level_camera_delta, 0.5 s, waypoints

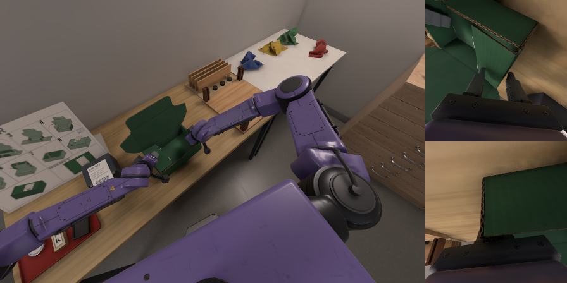R -115 670 451, -38 83 41, -70 4 -72, 14. L -271 616 299, -15 73 67, -63 46 -63, 47. Base. Camera 694, 0 84 54, 100 0 0

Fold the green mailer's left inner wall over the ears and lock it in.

R499503500502502501497 L500531502468500532482 B500500500
